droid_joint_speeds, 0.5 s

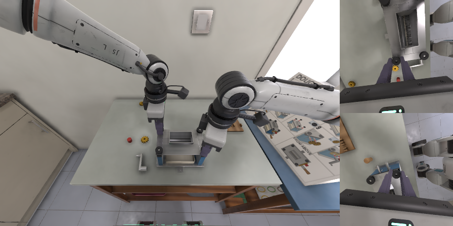R joints 83 40 -80 125 89 -97 -161, 346 -130 133, 0 0 -100, -91 41 0, 26. L joints 129 4 -136 97 -45 53 148, 438 40 134, 0 -1 -100, -100 3 0, 26. Torso joints 355. Base. Head 0 46. Camera 151 0 526, 70 0 -72, 0 -100 0

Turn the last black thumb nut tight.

[-0.03, -0.01, 0.03, 0.00, -0.01, -0.02, 1.77, 1.00, -0.27, 0.22, 0.36, 0.00, -0.46, 0.29, -1.48, 1.00, 0.001, 0.000, 0.000, 0.000, 0.00, 0.00]
